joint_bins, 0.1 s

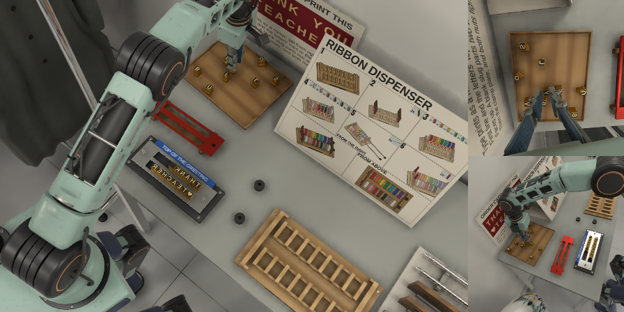R joints -22 61 5 56 -5 63 -89, 632 269 60, 0 0 -100, -91 -42 0, 18. Torso joints 364. Camera 172 -299 1129, 25 30 -92, 81 -59 3

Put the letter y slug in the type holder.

128 128 128 130 128 125 128 34 128
